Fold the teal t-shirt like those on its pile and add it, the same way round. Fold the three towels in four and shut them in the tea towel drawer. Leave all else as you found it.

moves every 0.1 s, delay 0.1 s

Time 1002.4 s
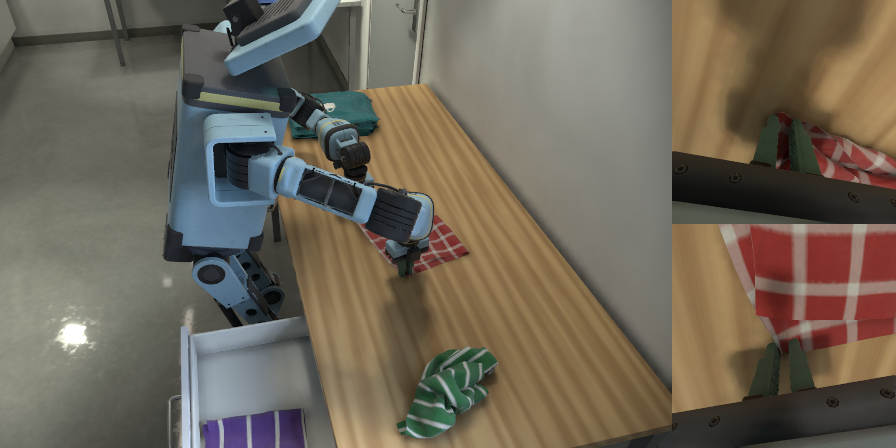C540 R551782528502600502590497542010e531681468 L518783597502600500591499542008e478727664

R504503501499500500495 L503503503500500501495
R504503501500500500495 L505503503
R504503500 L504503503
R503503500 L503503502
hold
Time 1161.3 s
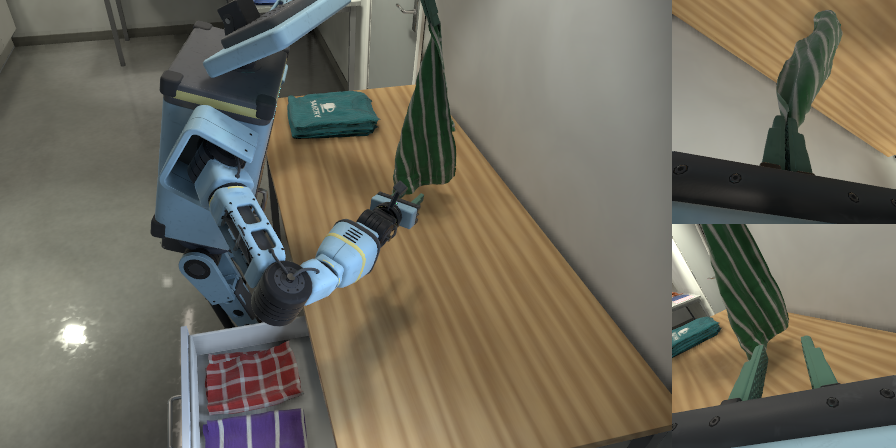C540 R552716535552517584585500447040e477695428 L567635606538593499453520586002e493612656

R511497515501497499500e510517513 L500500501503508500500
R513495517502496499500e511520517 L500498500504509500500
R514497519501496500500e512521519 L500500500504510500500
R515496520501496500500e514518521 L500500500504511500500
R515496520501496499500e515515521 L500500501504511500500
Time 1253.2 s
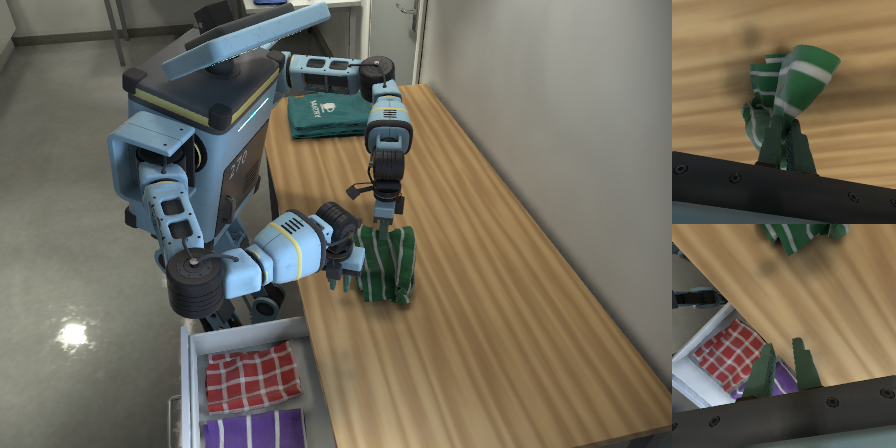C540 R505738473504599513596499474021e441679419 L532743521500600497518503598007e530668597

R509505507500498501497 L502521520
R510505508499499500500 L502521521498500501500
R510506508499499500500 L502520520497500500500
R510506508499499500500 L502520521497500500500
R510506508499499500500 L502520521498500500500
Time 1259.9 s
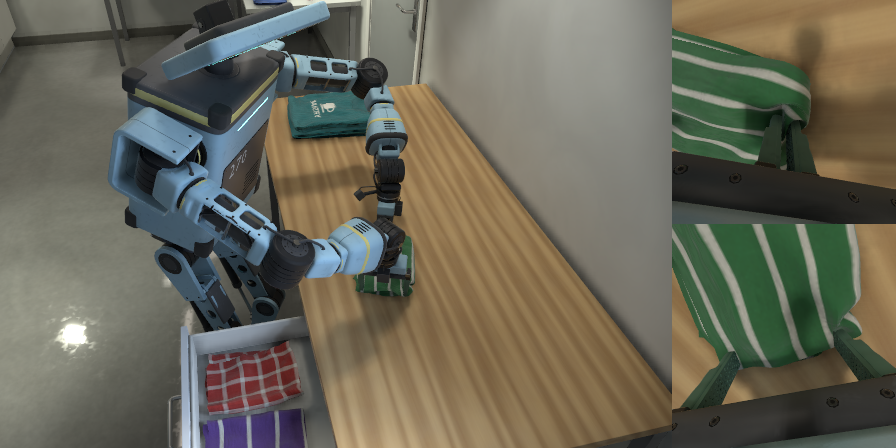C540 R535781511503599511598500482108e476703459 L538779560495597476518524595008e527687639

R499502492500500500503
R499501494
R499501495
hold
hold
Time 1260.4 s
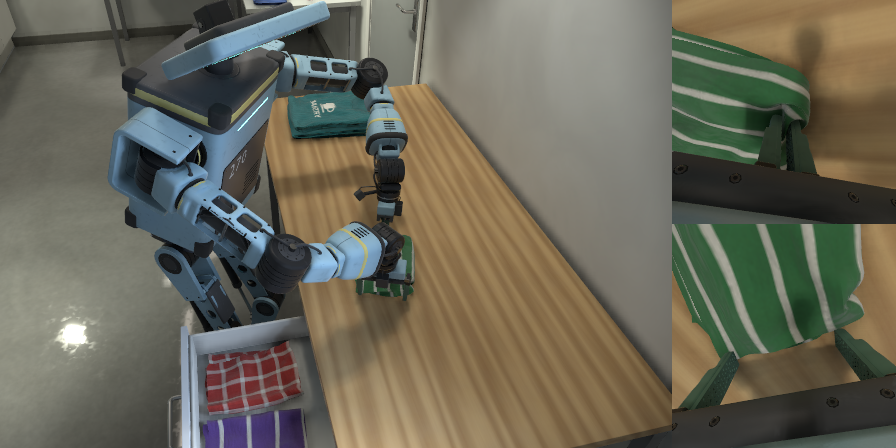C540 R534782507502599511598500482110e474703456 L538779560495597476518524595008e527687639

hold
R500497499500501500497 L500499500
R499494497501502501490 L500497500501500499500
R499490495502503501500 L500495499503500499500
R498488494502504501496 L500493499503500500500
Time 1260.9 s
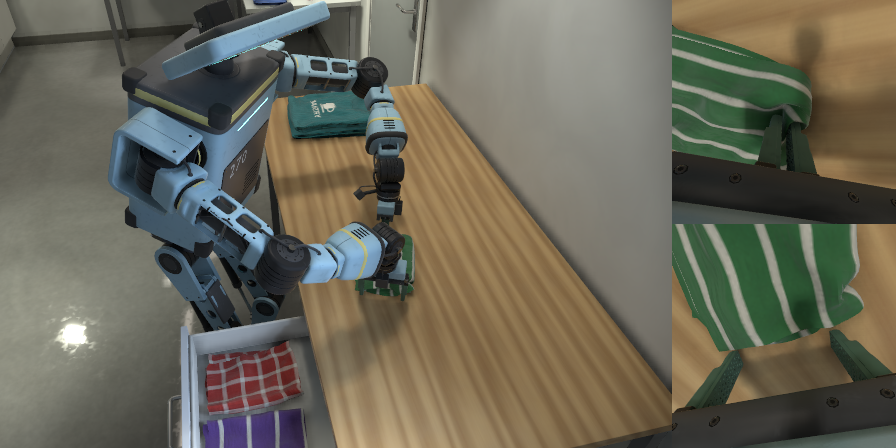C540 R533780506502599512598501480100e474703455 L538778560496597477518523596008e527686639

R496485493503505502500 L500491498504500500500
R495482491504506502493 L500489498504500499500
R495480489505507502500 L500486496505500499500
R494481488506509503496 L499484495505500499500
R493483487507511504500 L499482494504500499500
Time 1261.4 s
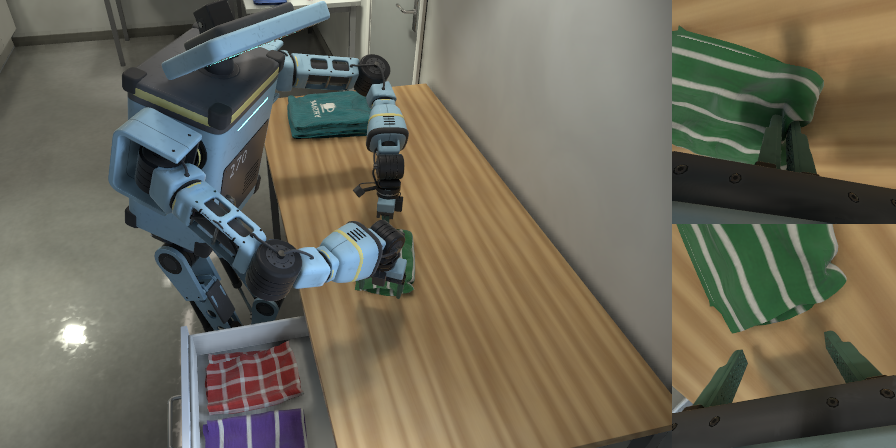C540 R531772502501598518595505471089e470700448 L538773559497599484518516597007e529683636

R492485487507512505496 L499482493503500500500
R491487488508512505500 L499481492503500500500e504487490
R491488488508513505496 L499481492503500500500e504486489
R491490487508513505500 L499481491503500500500
R492489487508512504495 L498481491503500500500
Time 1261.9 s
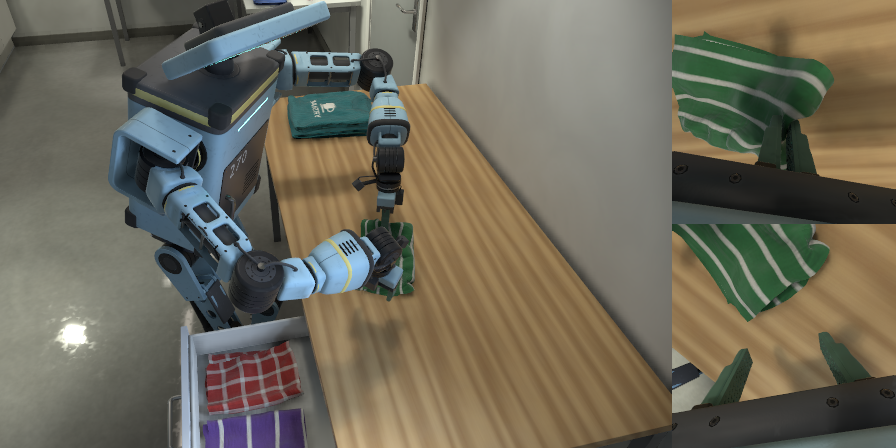C540 R526763495499594533584519450077e463698438 L537762555499600491518509598007e531676631

R492490487508512504500e484496484 L499481492503500499500
R492491488508513504497 L499481492503500499500
R491492488508513505500 L498481492
R490494487508513505500 L498482492502501500500
R490496487508512504500 L498482491
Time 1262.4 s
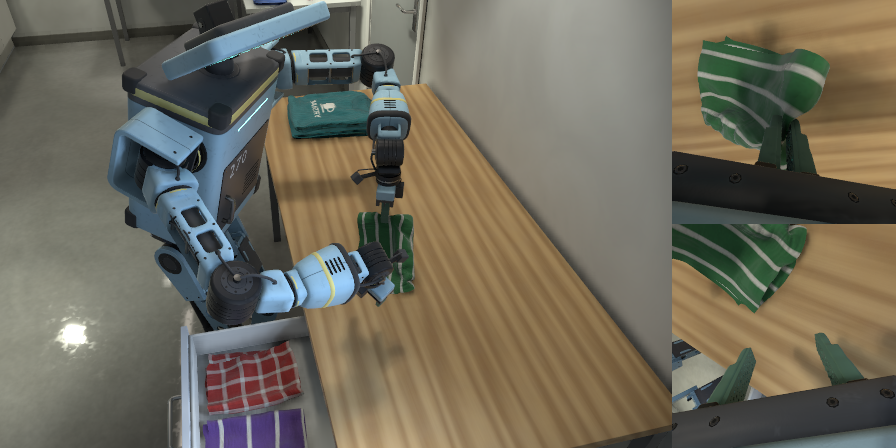C540 R521758488501588547569533435069e453697430 L536752551500600496518504598007e532671626

R489498487508512504495 L498483492501501500500
R489499487508513504500 L498484493501502500500
R489500487508513505500 L497484493
R489501487508512505500 L498483492501501500500
R489501487508512504495 L498483493501501500500
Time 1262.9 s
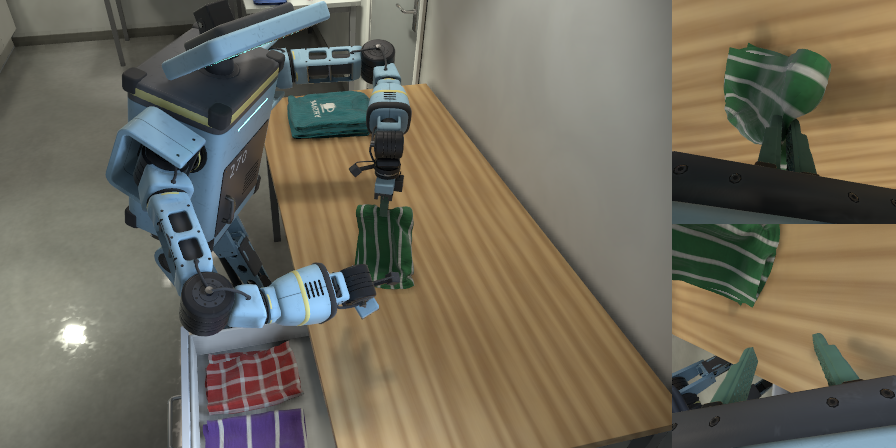C540 R516757481507581559549548427064e441698424 L535743547500600498521502598007e532666622

R489501486507513504500 L498484493501502500500
R489501486507513504500 L497484493
R489501487508513504500 L497484493500502500500
R489501487508512504495 L497485494501502500500e499489494
R489502486508512505500 L497485496501503500500e499488495
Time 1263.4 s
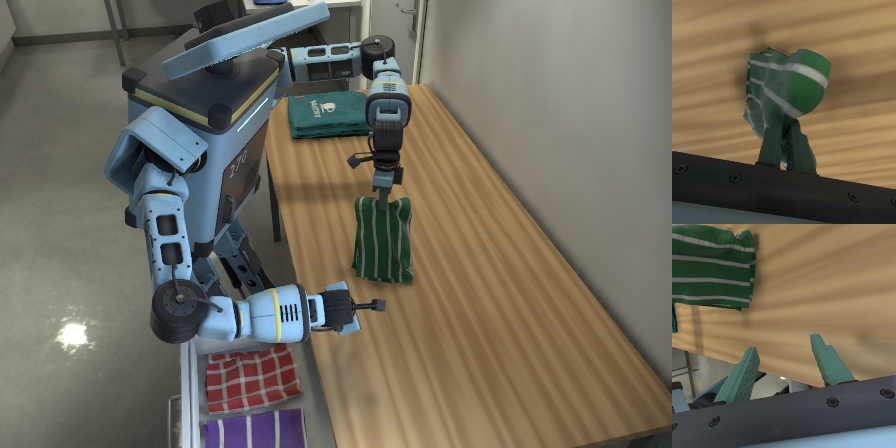C540 R509758474517573567527562426055e429699420 L533734543500600499524501597007e532662619

R489501486508513505500 L497486498500504500500
R489502486508513504500 L495488500500506500500
R489501486508512504495 L495487502500507500500
R489502485508512504500 L495488504500508500500
R489502485508513504500 L495489505500509500500
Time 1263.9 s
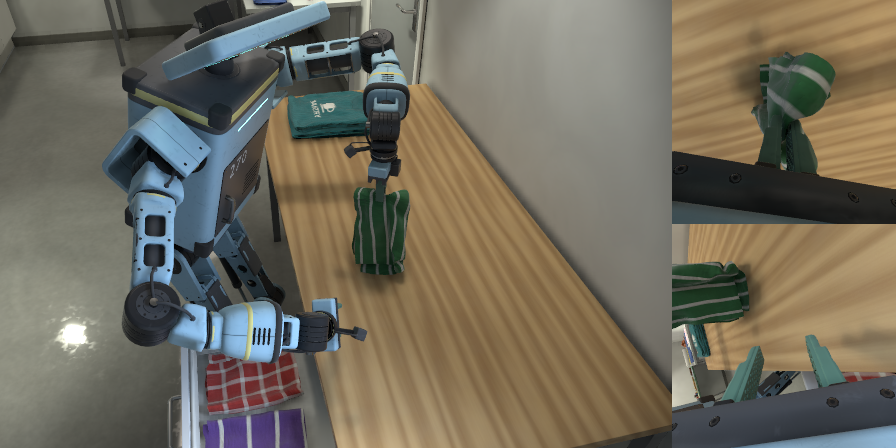C540 R503758466528564572505574433049e417698417 L531727543500600500533500594007e531657619

R489502485508513504500 L495489505500509500500
R489502485507513504495 L495489506500509500500
R489502485507513505500 L495490506500509500500
R490502486508512505500 L495490505500508500500
R491502487507511504500 L495490504501507500500
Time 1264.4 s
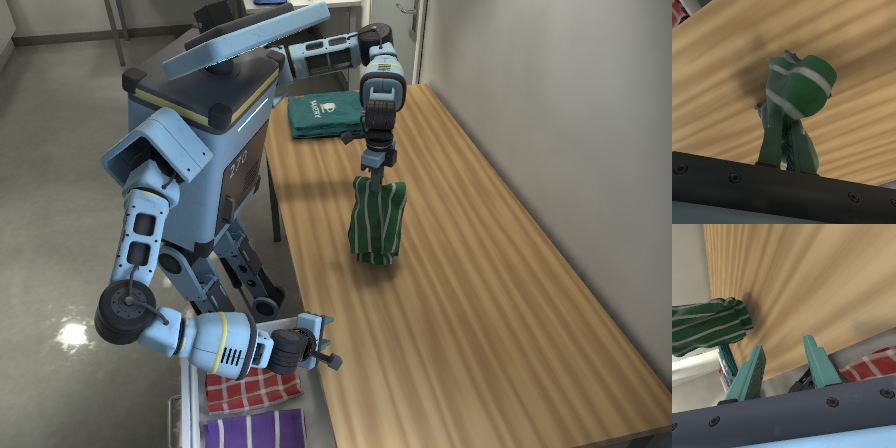C540 R497759458541556572484582445044e406695416 L529721546500600499549500587007e531654622

R491502488506510503497 L496491504501507500500
R492501489505508502500 L497493504500506500500
R494501492504507502500 L497495503500505501500
R496501494503505502500 L498496502500503501500
R497501496503503501500 L499497501500502500500
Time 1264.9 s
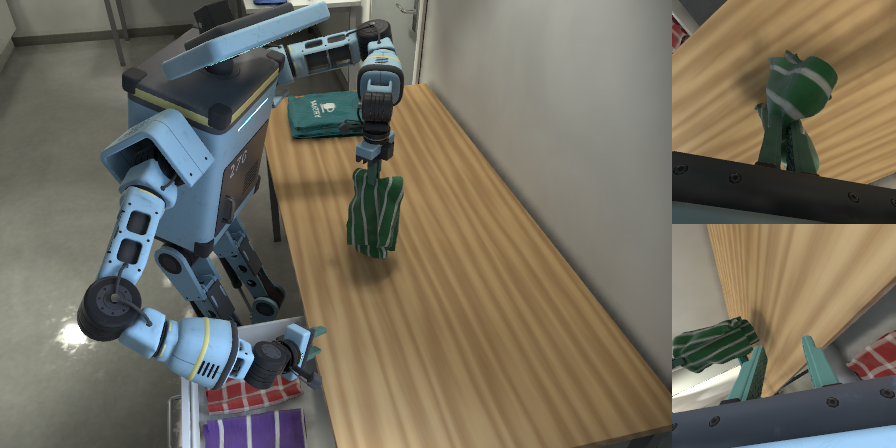C540 R493760453550551570472586457041e400692416 L527717548500600500558500581007e530653624

L499498501
hold
hold
hold
hold
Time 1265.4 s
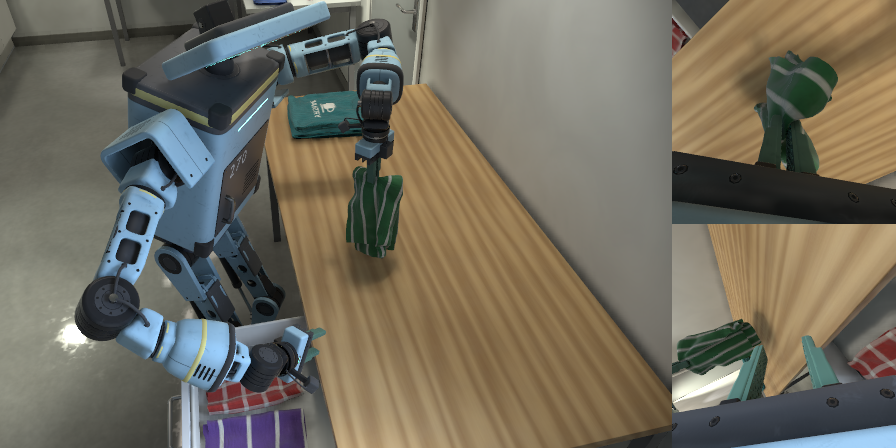C540 R492760452551550570471587460041e399692416 L526717548500600500559500581007e530652625

hold
hold
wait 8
B500499497
B499498489
B498495477
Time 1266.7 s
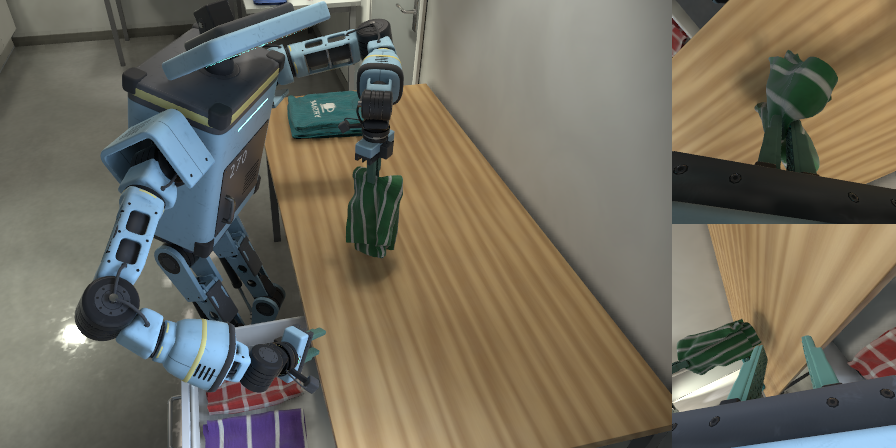C540 R492760452551550570471587460041e399692416 L526717548500600500559500580007e530652624

B496492464
B495490453
B494488444
B493487436
B493485429
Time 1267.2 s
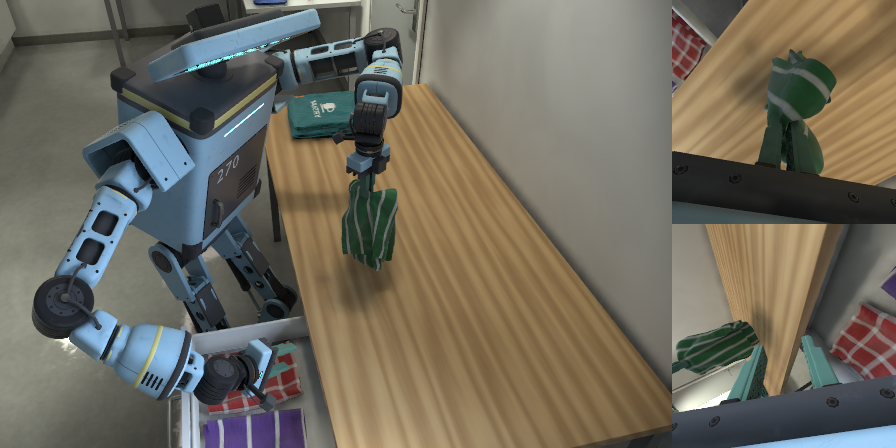C540 R473760440560550562465587464041e375692417 L520717529500600500570500571007e535652605

B492484424
B492484423
B492484423
B492484424
B492485428
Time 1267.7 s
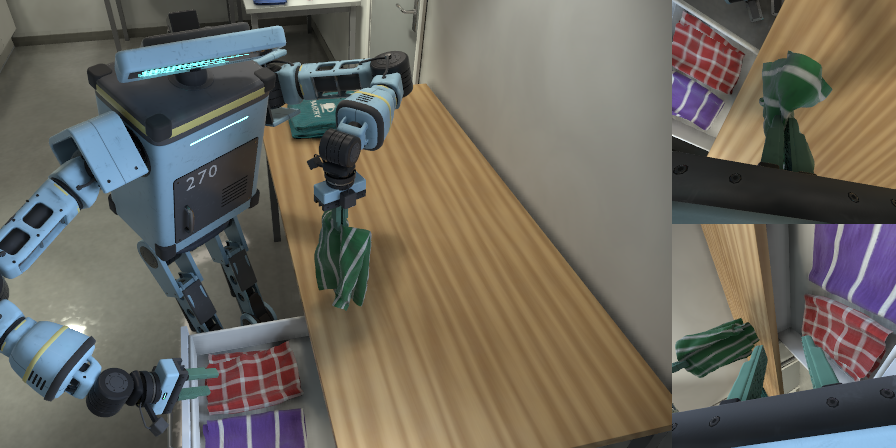C540 R431760424575550543457587475041e331692429 L501717497500600500587500549004e536652566

L500500500 B493486434
B494488442
B495490451
B496492462
B497494473
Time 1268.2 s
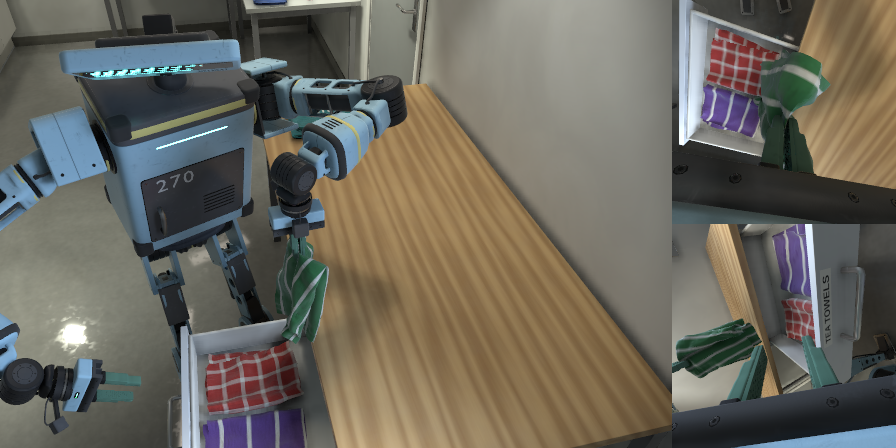C540 R393760420583550524452587486041e297692449 L479717475500600500596500527004e529652533

B499497486
hold
hold
hold
hold
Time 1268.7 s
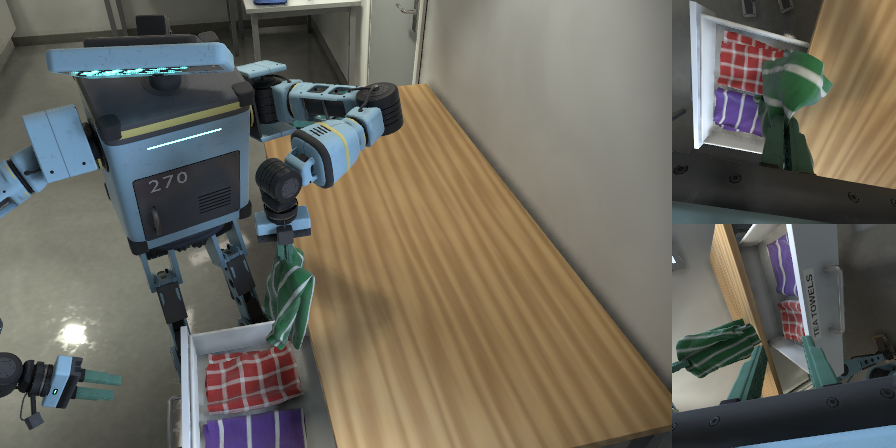C540 R385760421584550520452587488041e291692454 L474717471500600500598500522004e527652527

hold
hold
hold
hold
hold
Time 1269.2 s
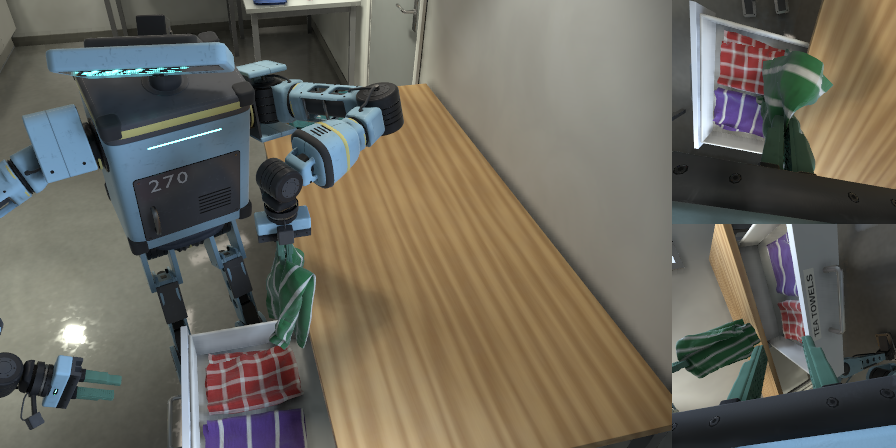C540 R385760421584550520452587488041e291692454 L474717471500600500598500522004e527652527

hold
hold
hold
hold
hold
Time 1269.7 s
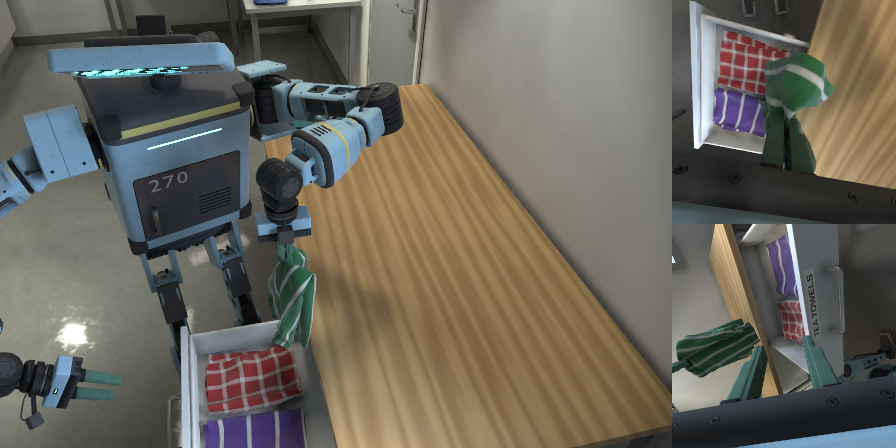C540 R385760421584550520452587488041e291692454 L474717471500600500598500522004e527652527

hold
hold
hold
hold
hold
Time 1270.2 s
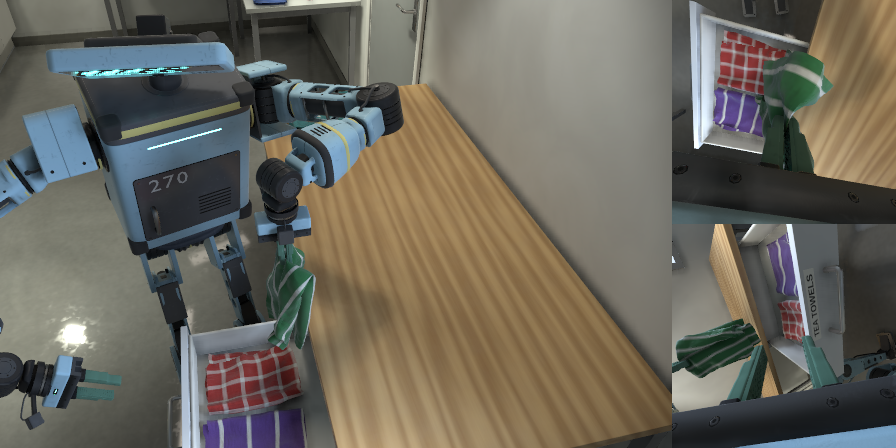C540 R385760421584550520452587488041e291692454 L474717471500600500598500522004e527652527

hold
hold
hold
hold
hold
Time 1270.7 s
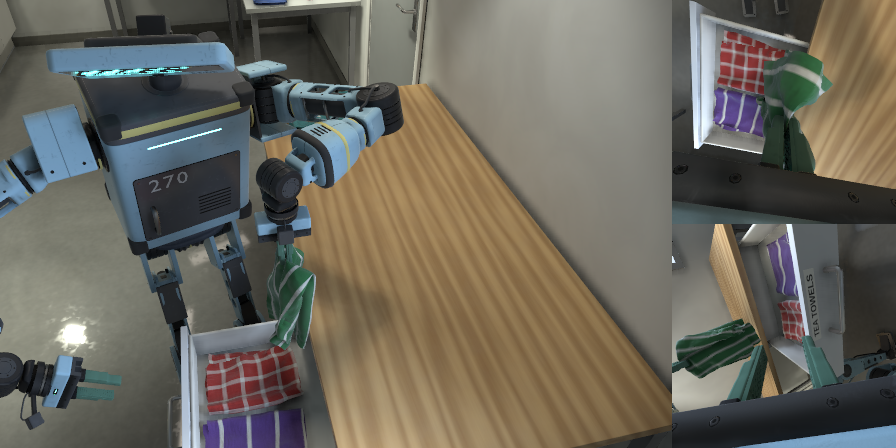C540 R385760421584550520452587488041e291692454 L474717471500600500598500522004e527652527

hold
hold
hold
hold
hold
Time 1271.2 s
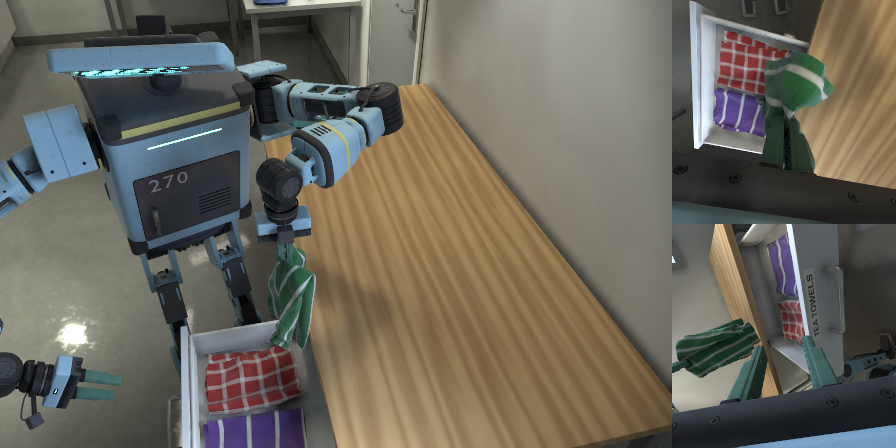C540 R385760421584550520452587488041e291692454 L474717471500600500598500522004e527652527

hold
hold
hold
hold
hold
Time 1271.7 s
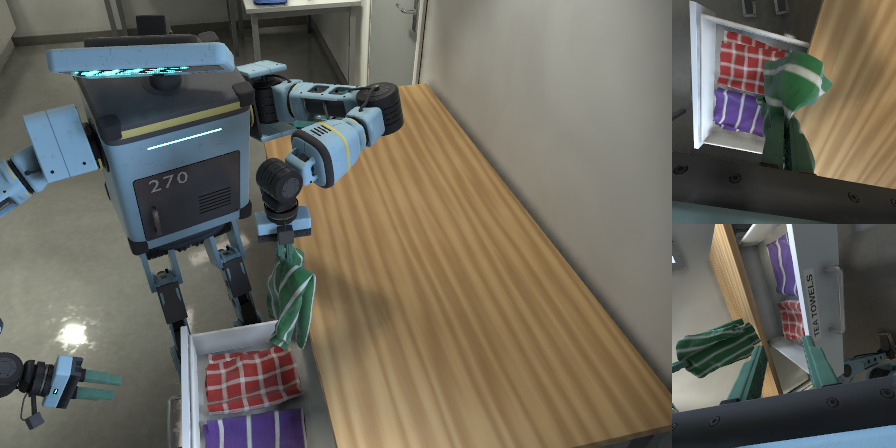C540 R385760421584550520452587488041e291692454 L474717471500600500598500522004e527652527

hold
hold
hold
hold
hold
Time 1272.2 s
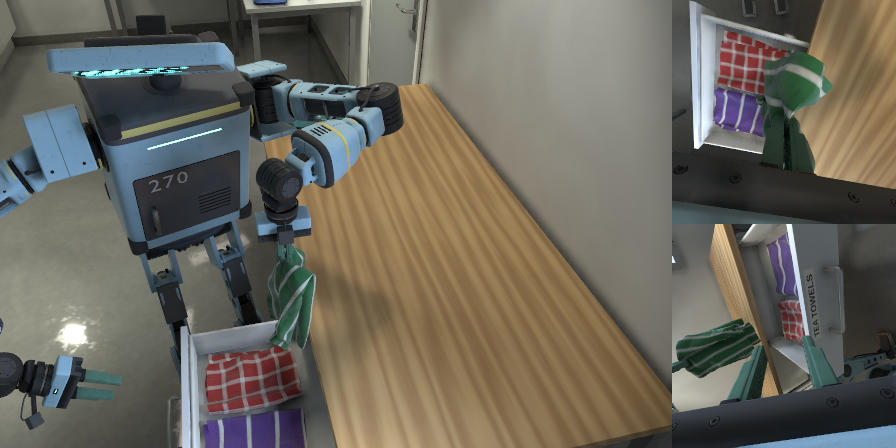C540 R385760421584550520452587488041e291692454 L474717471500600500598500522004e527652527

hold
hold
L497500499
L494501498
L490502497
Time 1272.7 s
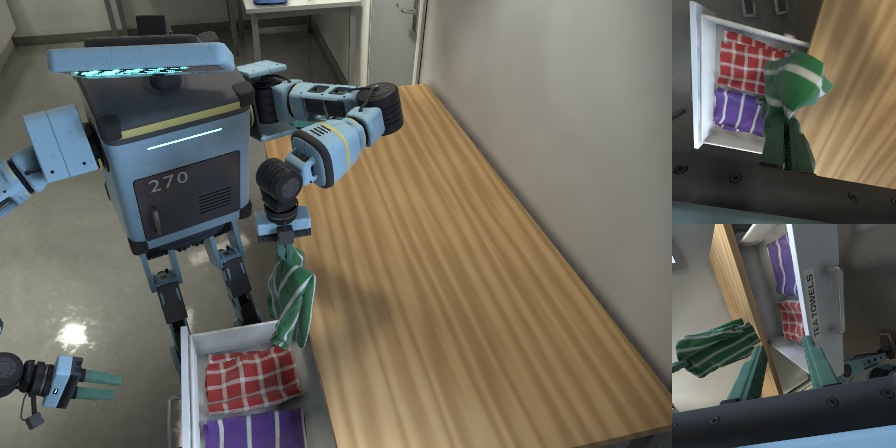C540 R385760421584550520452587488041e291692454 L473717471500600500598500522004e526652526

L488502497
L484503496
L481504494
L478504493
L475504493500501500500
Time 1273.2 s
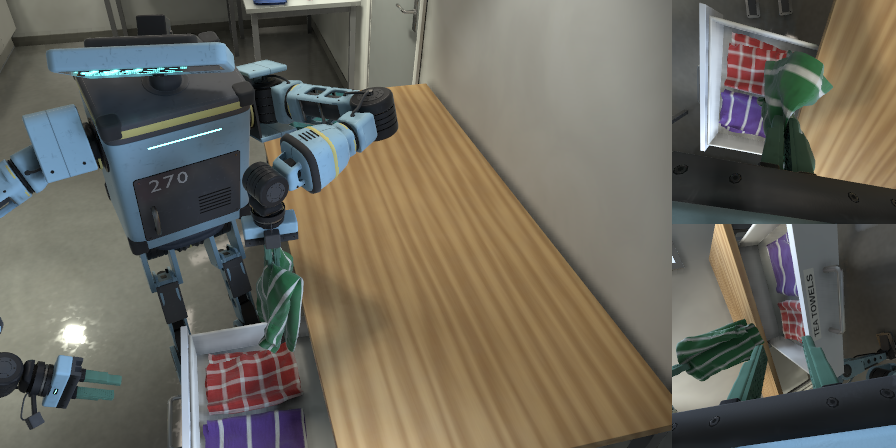C540 R385760421584550520452587488041e291692454 L466718469500600500597500522004e522653521

L474504492
L474505492
L474506493
L475507493
L476510493
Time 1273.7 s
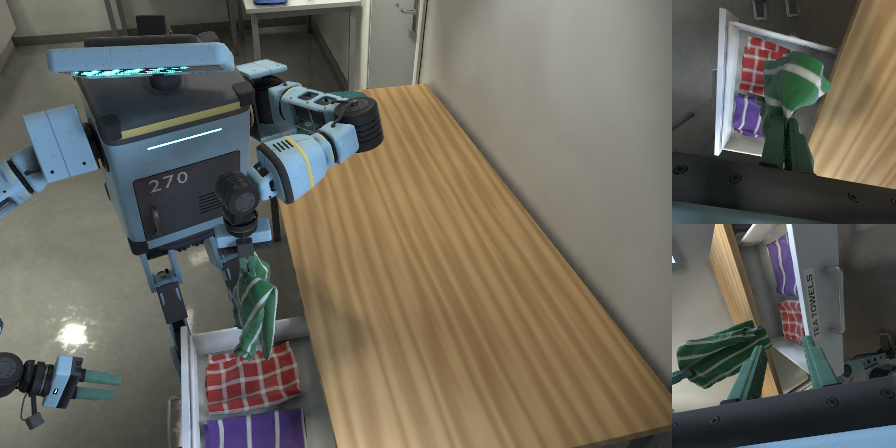C540 R385760421584550520452587488041e291692454 L452721465500600500598500522004e513654511

L477512493
L478514494
L478515494e482505486
L479516495
L479517495
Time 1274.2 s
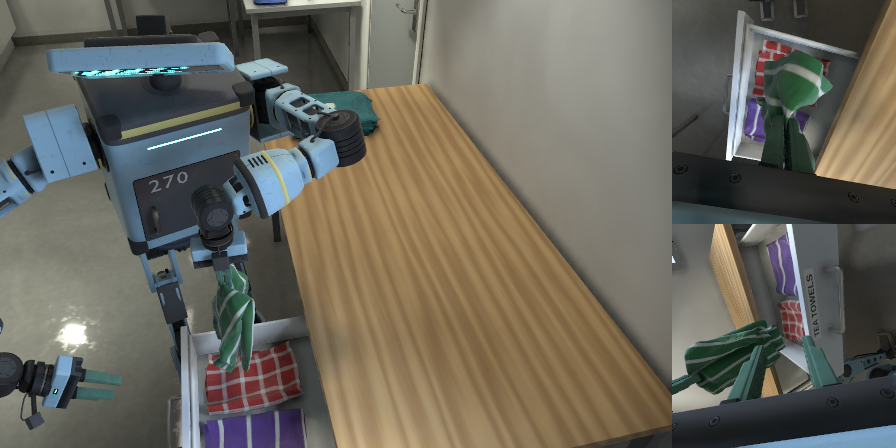C540 R385760421584550520452587488041e291692454 L439728462500600500598500521004e504657503

L480518495
L482519495
L483520495
L484522496
L487522497
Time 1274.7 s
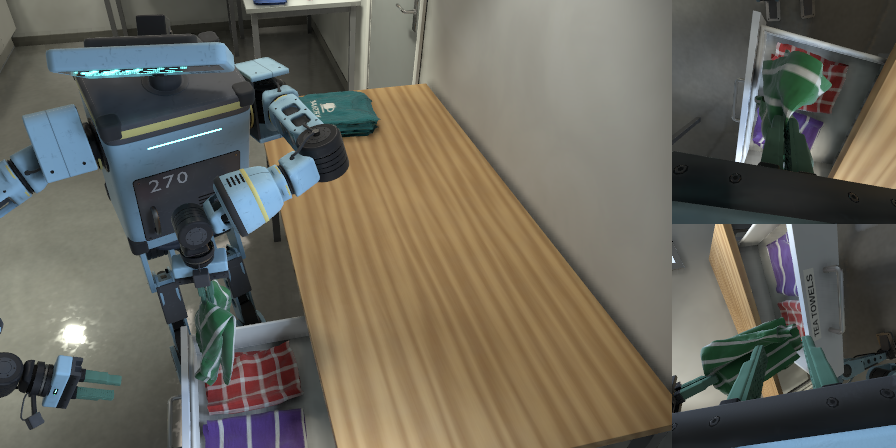C540 R385760421584550520452587488041e291692454 L429738460500600500598500521004e494663497

L490524497
L494524498
L497523500
L500515499
hold
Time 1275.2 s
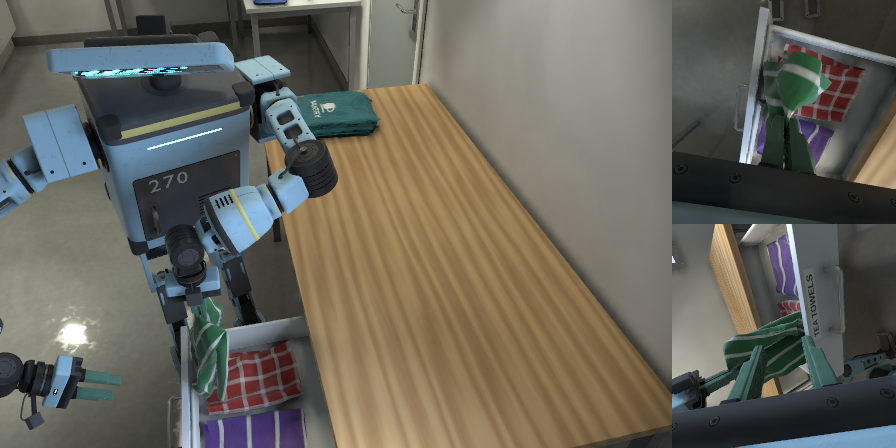C540 R385760421584550520452587488041e291692454 L424750459500600500598500521004e489671495

hold
hold
hold
L504510502
L508520503500501499500
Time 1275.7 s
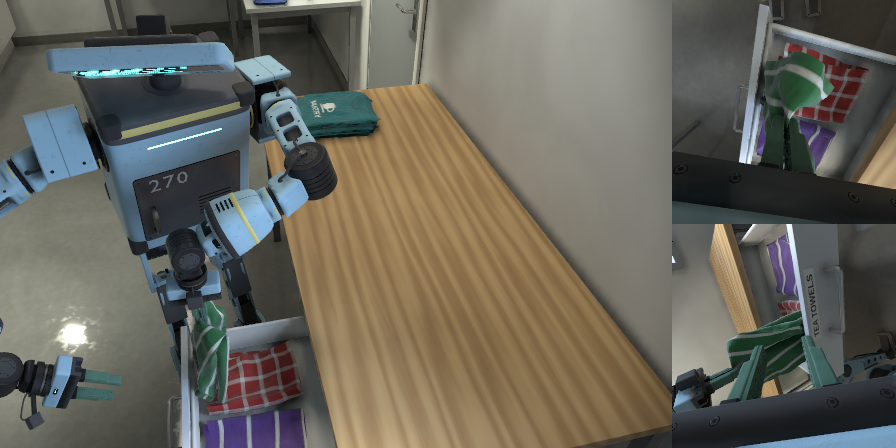C540 R385760421584550520452587488041e291692454 L424752459500600500598500521004e489672495

L511524503
L513522503
L516522504
L517522504
L517521504
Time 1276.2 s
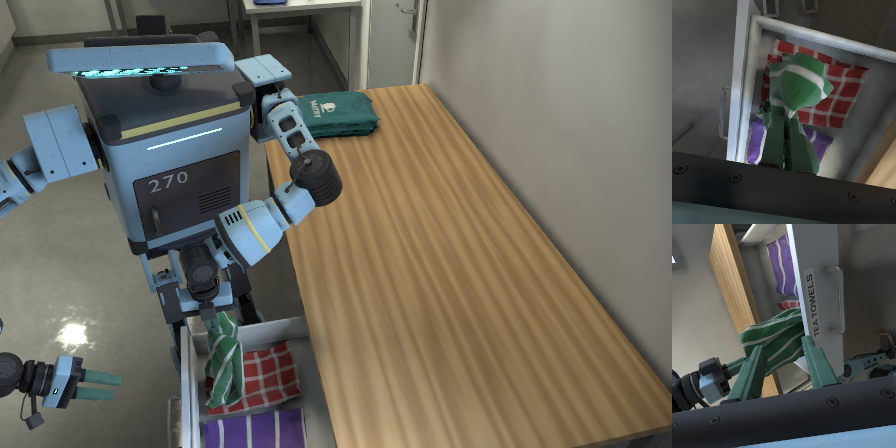C540 R385760421584550520452587488041e291692454 L430763461500600500598500521004e492678496

L517521505
L518520505500500499500
L519520505e508506505
L519520504
L519519504
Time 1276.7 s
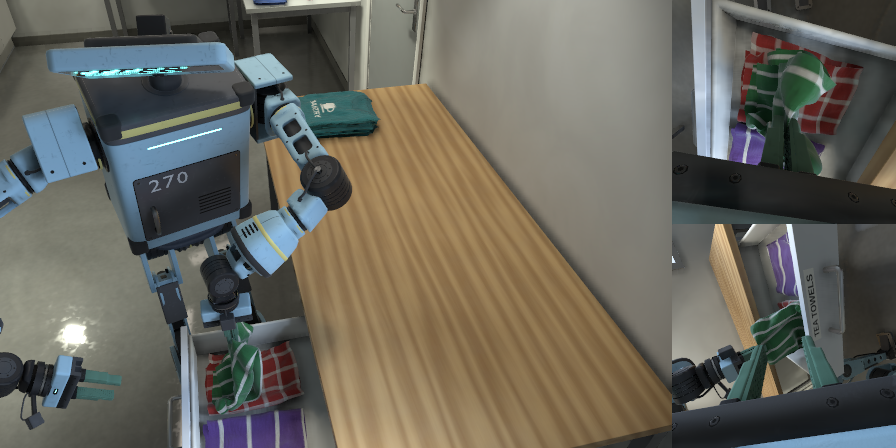C540 R385760421584550520452587488041e291692454 L440774463501600500598499520004e497683499

L519519504500500499500
L519520505
L519519505
L519519505500500499500
L519520505
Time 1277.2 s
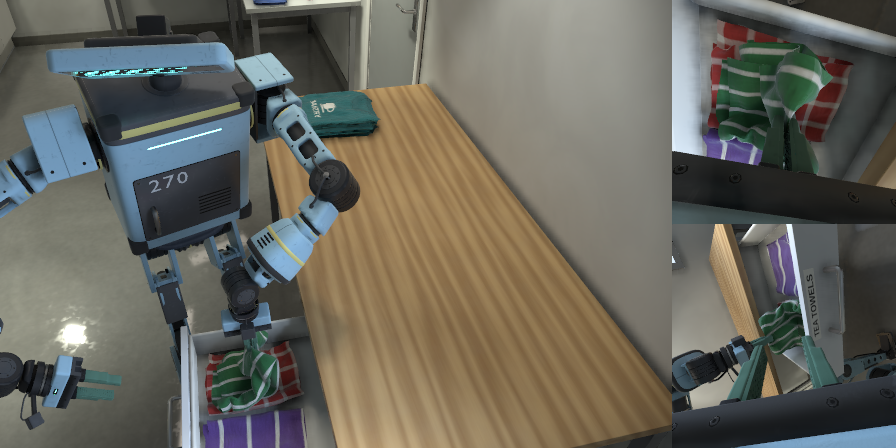C540 R385760421584550520452587488041e291692454 L450785465502600500598498521004e502688503

L519519504
L520519504500500499500
L519519504
L517518504501500499500
L514516504
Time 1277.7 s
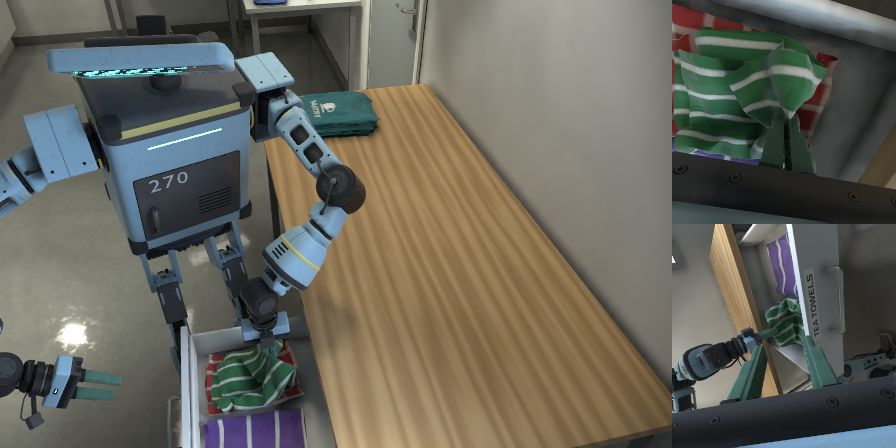C540 R385760421584550520452587488041e291692454 L460796467504600500598496521004e505693507

L511513503500500499500
L509511503
L507508501500500499500
L505506501
hold
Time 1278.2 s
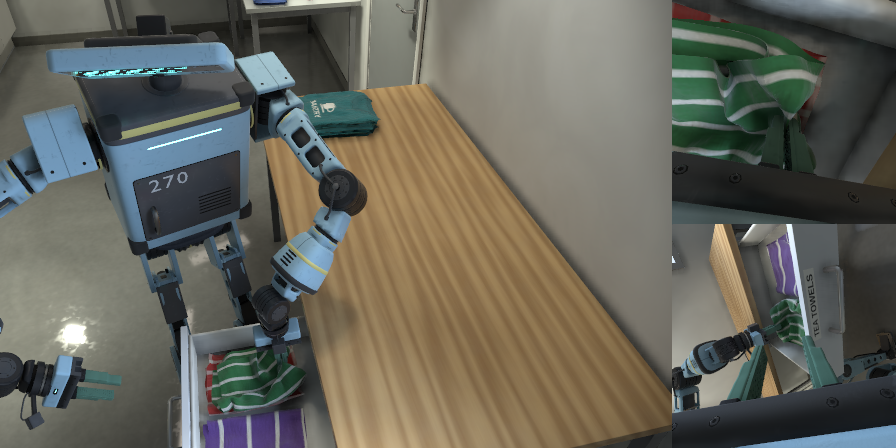C540 R385760421584550520452587488041e291692454 L466802468505600501598495521004e506697509

L501501500
hold
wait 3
L501499501
L502497501
L503495500500499500500e502493499
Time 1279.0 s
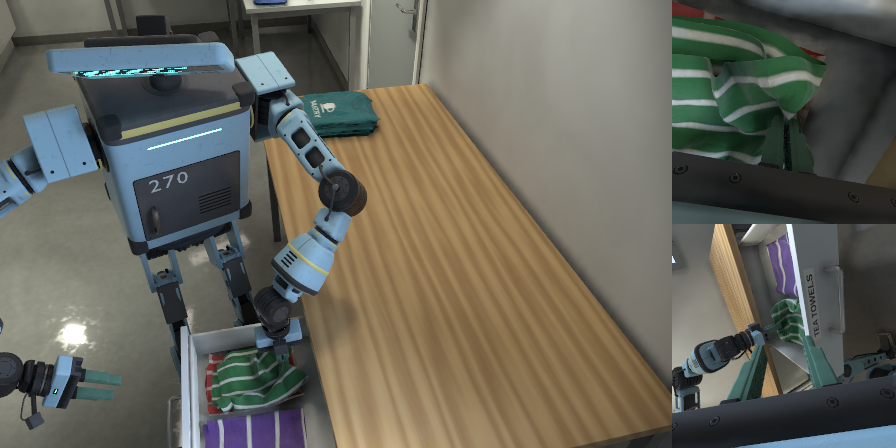C540 R385760421584550520452587488041e291692454 L467803469505600501598494520004e506698509

L503495500
L504495501
L504497502
L505497501
L505498500
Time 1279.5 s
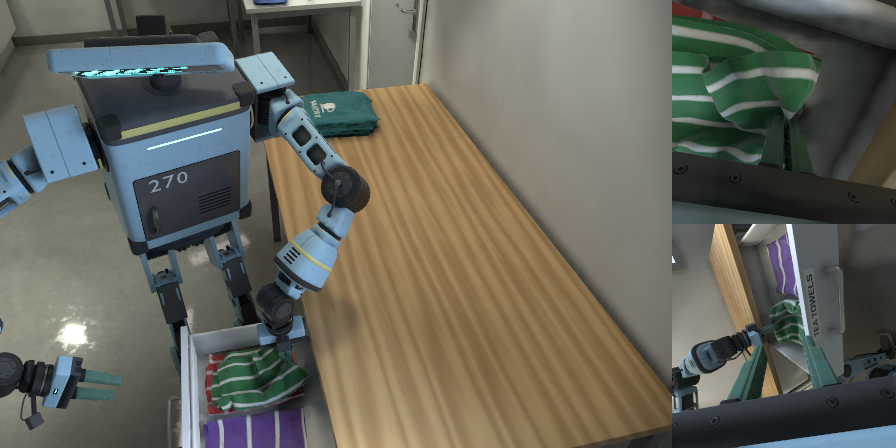C540 R385760421584550520452587488041e291692454 L469801469505600501598495521004e508695510

L506499500
L506500501
L506500501
L506500501
L506500501
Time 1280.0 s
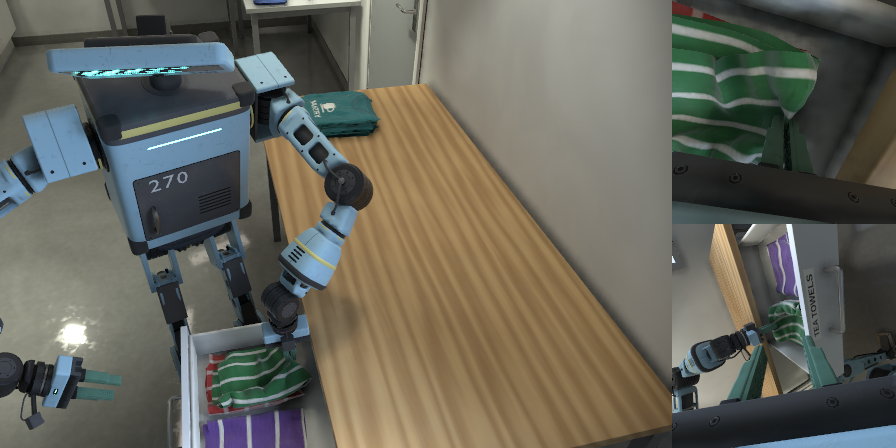C540 R385760421584550520452587488041e291692454 L472800469505600501598494521004e510694511

L506499501
L505499501
L504500501
hold
L501500500
